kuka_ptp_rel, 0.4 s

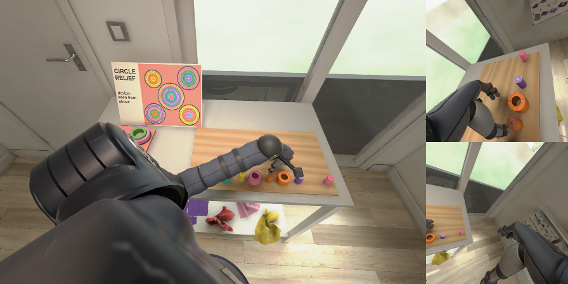R joints 91 35 -64 117 -115 105 -108, 499 -101 450, 0 0 -100, 100 0 0, 96, tips 15 -12 123, 21 106 124, 4 106 125, -13 107 122, -28 104 102. L joints 12 15 -19 104 7 -74 19, 534 173 85, 0 0 -100, -100 6 0, 62, tips 15 -8 124, 24 -85 126, 7 -86 126, -10 -40 66, -21 -39 59. Torso joints 807. Base. Head 49 52. Camera 100 57 711, 40 47 -79, 75 -66 0

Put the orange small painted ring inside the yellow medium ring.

L: PTP_REL {A1 2.26, A2 -2.40, A3 -3.18, A4 -2.78, A5 -0.40, A6 0.66, A7 -1.51}
L: GRIP(62.0)
